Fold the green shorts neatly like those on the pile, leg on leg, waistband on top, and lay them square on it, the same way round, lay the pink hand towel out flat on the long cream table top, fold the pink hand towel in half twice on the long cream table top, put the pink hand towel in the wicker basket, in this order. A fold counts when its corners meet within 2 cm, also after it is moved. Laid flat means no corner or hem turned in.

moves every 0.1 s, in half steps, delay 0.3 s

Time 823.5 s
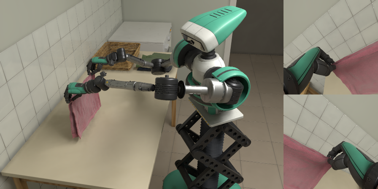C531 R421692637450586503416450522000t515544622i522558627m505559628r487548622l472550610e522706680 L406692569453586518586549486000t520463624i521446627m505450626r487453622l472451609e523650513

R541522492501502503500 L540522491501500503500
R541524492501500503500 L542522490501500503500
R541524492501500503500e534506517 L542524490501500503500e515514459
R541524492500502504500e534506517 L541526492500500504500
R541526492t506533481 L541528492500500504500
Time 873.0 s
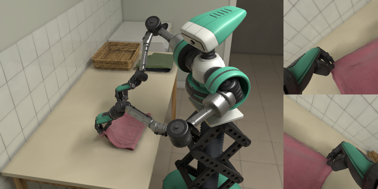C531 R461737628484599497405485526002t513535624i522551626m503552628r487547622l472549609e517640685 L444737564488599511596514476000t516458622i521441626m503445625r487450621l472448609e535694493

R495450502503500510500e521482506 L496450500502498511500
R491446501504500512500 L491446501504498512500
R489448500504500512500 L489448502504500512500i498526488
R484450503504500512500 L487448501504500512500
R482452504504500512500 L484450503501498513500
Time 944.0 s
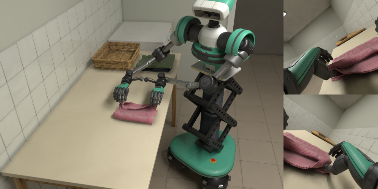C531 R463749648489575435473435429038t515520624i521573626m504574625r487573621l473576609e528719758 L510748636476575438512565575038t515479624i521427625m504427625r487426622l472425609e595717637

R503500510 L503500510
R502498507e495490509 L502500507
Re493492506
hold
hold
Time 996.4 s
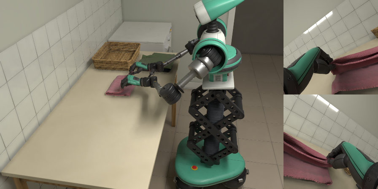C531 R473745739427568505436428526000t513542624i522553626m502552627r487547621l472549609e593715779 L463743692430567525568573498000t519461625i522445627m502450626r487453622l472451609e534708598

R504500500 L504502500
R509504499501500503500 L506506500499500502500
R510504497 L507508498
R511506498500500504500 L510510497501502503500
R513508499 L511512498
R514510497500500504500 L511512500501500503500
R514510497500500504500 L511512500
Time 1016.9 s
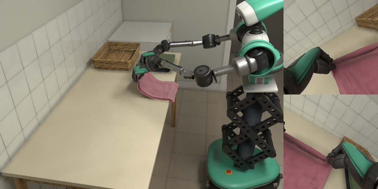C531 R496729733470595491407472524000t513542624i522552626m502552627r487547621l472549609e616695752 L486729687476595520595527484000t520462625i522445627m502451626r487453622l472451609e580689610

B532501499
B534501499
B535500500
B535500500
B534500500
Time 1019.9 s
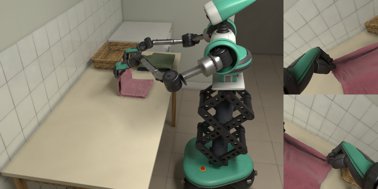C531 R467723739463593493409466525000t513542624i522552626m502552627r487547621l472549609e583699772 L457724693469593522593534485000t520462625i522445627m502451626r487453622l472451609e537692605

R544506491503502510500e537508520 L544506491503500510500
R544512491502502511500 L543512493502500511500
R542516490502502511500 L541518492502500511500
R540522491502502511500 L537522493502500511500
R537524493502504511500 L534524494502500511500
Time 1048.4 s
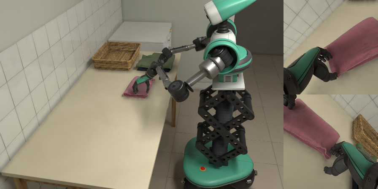C531 R518755734509600498404509526054t515512625i521581625m504581625r487581622l473584610e606710780 L494751684499600500598501479055t515488624i521419625m504419625r487418622l472416610e545703596

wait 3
L502498501
hold
L504498501
L507496503
L509496504
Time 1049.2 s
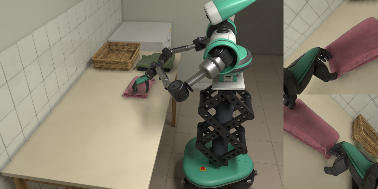C531 R518755734509600498404509526054t515512625i521581625m504581625r487581622l473584610e606710780 L494751684499600500598501479055t515488624i521419625m504419625r487418622l472416610e545703596

L510496502499498497500
L512494502
L511494504
Ri500502501 L511496504
L512500502
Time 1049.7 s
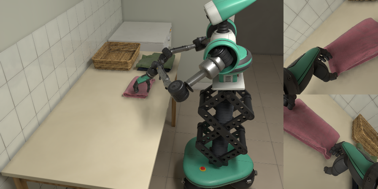C531 R518755734509600498404509526054t515512625i521581625m504581625r487581622l473584610e606710780 L496751684500600500598500479055t515488624i521419625m504419625r487418622l472416610e545704596

Ri500502500 L511504500
L506508500
L500510500
L493508502
L489508500
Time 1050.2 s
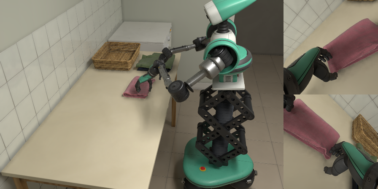C531 R518755734509600498404509526054t515512625i521581626m504581625r487581622l473584610e606710780 L499750685500600500598500480055t515488624i521419625m504419625r487418622l472416610e546704596

L489508502
L491506501
L493504502
L495504502
L496504500
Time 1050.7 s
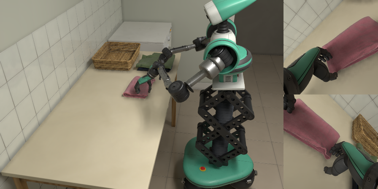C531 R518755734509600498404509526054t515512625i521581625m504581625r487581622l473584610e606710780 L498752685501600500598499480055t515488624i521419625m504419625r487418622l472416610e546705597

hold
hold
hold
Ri501502500
hold
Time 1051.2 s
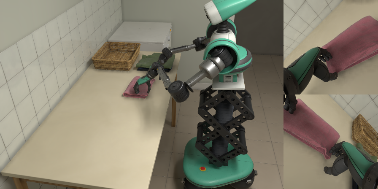C531 R518755734509600498404509526054t515512625i521581625m504581625r487581622l473584610e606710780 L496753685500600500598500480055t515488624i521419625m504419625r487418622l472416610e546705597

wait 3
Ri500502500
hold
hold
L502498501501500503500
L503498499502502505500
Ri500502501 L505498498503502510500
L508496496504500512500
L508494496505500515500e506498479
L510494497509502516500
L510496495508502518500
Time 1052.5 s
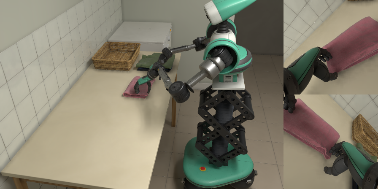C531 R518755734509600498404509526054t515512625i521581625m504581625r487581622l473584610e606710780 L497753685496600501598504479055t515488624i521419625m504419625r487418622l472416610e546705596

Ri500503500 L510498495508502518500
L508498495508500518500
L506500496508500518500
L506502496508502518500
L506504496509504516500
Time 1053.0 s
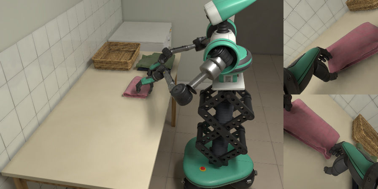C531 R518755734509600498404509526054t515512625i521581626m504581625r487581622l473584610e606710780 L499752684481598508596520479055t515488624i521419625m504419625r487418622l472416610e549706590

L506504496509504516500
L502504494509502516500
L499504497508500512500
L494504500504500508500
L487502501
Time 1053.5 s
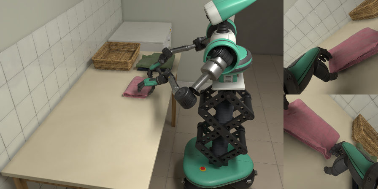C531 R518755734509600498404509526054t515512625i521581626m504581625r487581622l473584610e606710780 L500752683466592517591537480055t515488624i521419625m504419625r487418622l472416610e554708585

Ri500503499 L484502503
L484502503
L486500503
L486500503
Ri500502501 L488500504
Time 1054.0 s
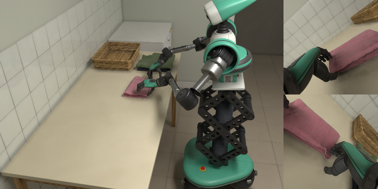C531 R518755734509600498404509526054t515512625i521581625m504581625r487581622l473584610e606710780 L498752683460589520588544481055t515488624i521419625m504419625r487418622l472416610e555709584

L492500504
L496500500
hold
L498500499
Le496494499
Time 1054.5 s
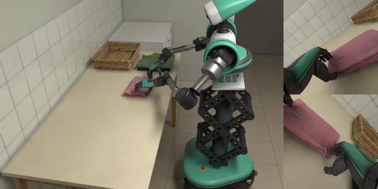C531 R518755734509600498404509526054t515512625i521581625m504581625r487581622l473584610e606710780 L494753684460589520588544481055t515488624i521419625m504419625r487418622l472416610e555709586

hold
hold
hold
hold
L500498500502500501500
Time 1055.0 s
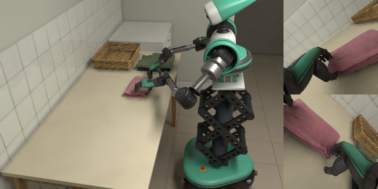C531 R518755734509600498404509526054t515512625i521581625m504581625r487581622l473584610e606710780 L494753684460589520588544481055t515488624i521419625m504419625r487418622l472416610e554709586

hold
L502496501501500503500
L502496501500500504500
L503494499502500507500
L503492499504500508500
L503492499504500508500
L502492501504498508500
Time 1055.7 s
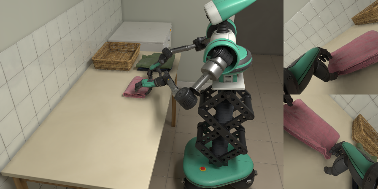C531 R518755734509600498404509526054t515512625i521581625m504581625r487581622l473584610e606710780 L494752684458588521587546481055t515488624i521419625m504419625r487418622l472416610e554709585

L501494498501498509500
L501494498501500509500
L498496499502500507500
L496500500
L493500502
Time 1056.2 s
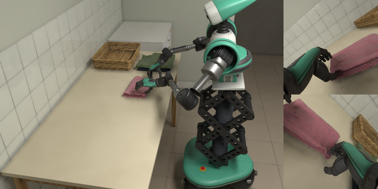C531 R518755734509600498404509526054t515512625i521581625m504581625r487581622l473584610e606710780 L495750684451584523583553483055t515488624i521419625m504419625r487418622l472416610e556710584

Ri501502501 L493500502
L495500502
L497500501
Ri500503500
R500506500 L498500499
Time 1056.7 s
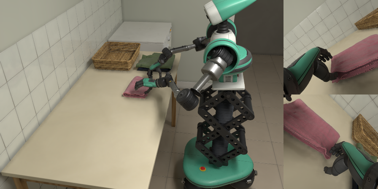C531 R518755734509600498404509526054t515512625i521581625m504581625r487581622l473584610e606710780 L494749684449583523582555484055t515488624i521419625m504419625r487418622l472416610e556710585

hold
R500504500
Ri500503500
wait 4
L499502502
L499504502
Ri500503499 L499506502
L500506500
L500506500
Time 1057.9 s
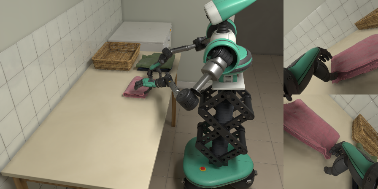C531 R518755734509600498404509526054t515512625i521581626m504581625r487581622l473584610e606710780 L493749684449583523582555484055t515488624i521419625m504419625r487418622l472416610e556710585

L500506500
L499506502499500502500
Ri500503501 L499506502
L502508501
L502508501
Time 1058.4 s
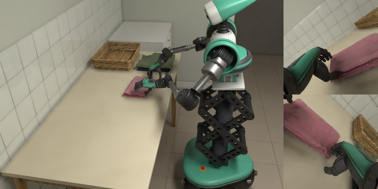C531 R518755734509600498404509526054t515512625i521582624m504581625r487581622l473584610e606710780 L493751684449583523582555484055t515488624i521419625m504419625r487418622l472416610e556711585

L500506500
L499506502
L499506502
L500500500
Lt500502501
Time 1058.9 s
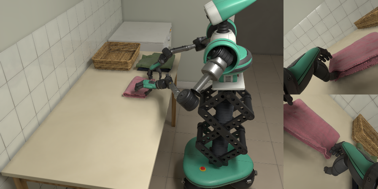C531 R518755734509600498404509526054t515512625i521582625m504581625r487581622l473584610e606710780 L494752684448582523581556484053t515487624i521419625m504419625r487418622l472416610e557712586

L498500499
Ri501503501 Lt500503501
hold
hold
L498502499t500503500
hold
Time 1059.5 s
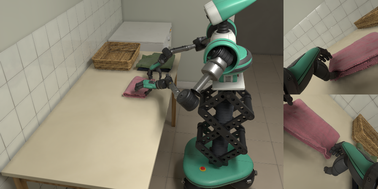C531 R518755734509600498404509526054t515512625i521581626m504581625r487581622l473584610e606710780 L494752684448582523581556484053t515486625i521419625m504419625r487418622l472416610e557712586

L499502497t500504499
L497502497
Ri500502500 L498502495
L498502495t499504500
L498502495
Ri500503499 L498500495
L498502495
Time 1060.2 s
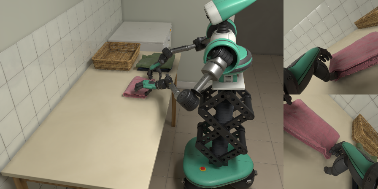C531 R518755734509600498404509526054t515512625i521581626m504581625r487581622l473584610e607710780 L493752683448582523581556484054t516488624i521419625m504419625r487418622l472416610e557712585

L498502495t498503500
L498502495t497503500
L498502495
Ri499502501 L496502492t496503500
L496502492
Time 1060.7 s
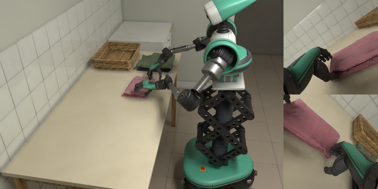C531 R518755734509600498404509526054t515512625i521582625m504581625r487581622l473584610e606710780 L493752682448582523581556484055t517488624i521419625m504419625r487418622l472416610e557711584

L496502492t495502500
hold
Ri500502500 L496502494
L496502494t495502500
Lt494502500
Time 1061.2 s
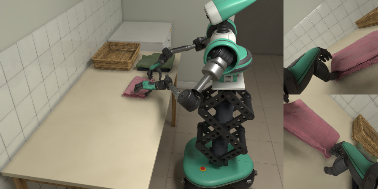C531 R518755734509600498404509526054t515512625i521582625m504581625r487581622l473584610e606710780 L493752681448582523581556484054t517488624i521419625m504419625r487418622l472416610e558711583

Ri500501500 L498500495
hold
hold
Ri499501500 L498502499
hold
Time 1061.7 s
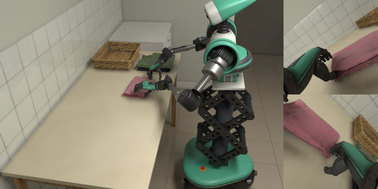C531 R518755734509600498404509526054t515512625i521582625m504581625r487581622l473584610e606710780 L493752680448582523581556484054t514488624i521419625m504419625r487418622l472416610e558710582

Lt497502500
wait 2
Lt498502500
L496502499
L497502497
Lt498502500
Ri500501501 L496502494
hold
L496502494
L495502492
